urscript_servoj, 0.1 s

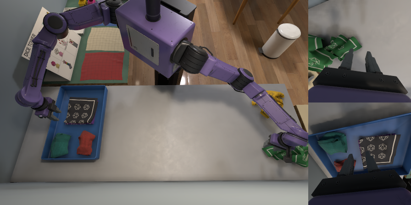R joints 103 20 51 57 -33 -80 -82, 647 -190 928, 1 6 -100, -76 -65 -5, 37. L joints 128 140 78 70 21 108 -86, 17 792 854, -2 8 -100, 27 -96 -9, 38. Torso joints 775. Base. Camera 530 421 1757, -31 -28 -91, -65 76 -1
servoj([1.8038, 0.3469, 0.8850, 0.9888, -0.5765, -1.3937, -1.4387]) # right
rq_move(156) # right
servoj([2.2375, 2.4372, 1.3559, 1.2211, 0.3719, 1.8818, -1.5032]) # left
rq_move(152) # left
set_torso([0.775])
set_base([0.000, 0.000, 0.0000])

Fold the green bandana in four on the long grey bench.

servoj([2.2362, 2.4350, 1.3508, 1.2184, 0.3681, 1.8811, -1.5012]) # left
rq_move(144) # left
